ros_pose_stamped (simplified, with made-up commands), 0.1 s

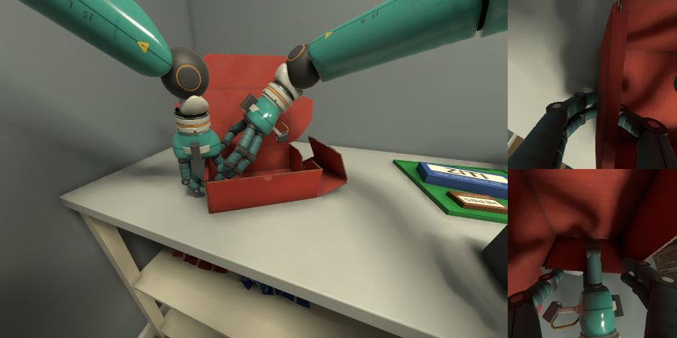R 536 65 918, -14 68 -72, -95 -29 -9, 83, tips 0 -51 146, 12 50 147, -12 49 146. L 531 117 842, 14 4 -99, 22 -98 -1, 3, tips 0 22 142, 12 3 144, -12 3 143. Base. Head 0 28. Camera 198 0 1067, 88 0 -47, 0 -100 0
right_pose: {position: {x: 0.5362, y: 0.0647, z: 0.9182}, orientation: {x: -0.755, y: 0.539, z: 0.272, w: 0.255}}
right_gripper: {position: 0.0834}
right_thumb: {thumb_x: 0.0000, thumb_y: -0.0509, thumb_z: 0.1456}
right_index: {index_x: 0.0115, index_y: 0.0498, index_z: 0.1467}
right_middle: {middle_x: -0.0115, middle_y: 0.0494, middle_z: 0.1464}
left_pose: {position: {x: 0.5314, y: 0.1173, z: 0.8424}, orientation: {x: -0.991, y: -0.109, z: -0.072, w: 0.014}}
left_gripper: {position: 0.0026}
left_thumb: {thumb_x: 0.0000, thumb_y: 0.0225, thumb_z: 0.1425}
left_index: {index_x: 0.0115, index_y: 0.0028, index_z: 0.1440}
left_middle: {middle_x: -0.0115, middle_y: 0.0028, middle_z: 0.1428}
base: {forward: 0.0000, left: 0.0000, turn_left: 0.000}
head: {pan: 0.002, tilt: 0.488}

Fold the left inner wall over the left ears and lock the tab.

right_pose: {position: {x: 0.5373, y: 0.0657, z: 0.9171}, orientation: {x: -0.753, y: 0.539, z: 0.277, w: 0.256}}
right_gripper: {position: 0.0839}
right_thumb: {thumb_x: 0.0000, thumb_y: -0.0511, thumb_z: 0.1447}
right_index: {index_x: 0.0115, index_y: 0.0501, index_z: 0.1470}
right_middle: {middle_x: -0.0115, middle_y: 0.0503, middle_z: 0.1468}
left_pose: {position: {x: 0.5290, y: 0.1195, z: 0.8284}, orientation: {x: -0.992, y: -0.107, z: -0.065, w: 0.022}}
left_gripper: {position: 0.0000}
left_thumb: {thumb_x: 0.0000, thumb_y: -0.0058, thumb_z: 0.1300}
left_index: {index_x: 0.0115, index_y: 0.0234, index_z: 0.1310}
left_middle: {middle_x: -0.0115, middle_y: 0.0204, middle_z: 0.1320}
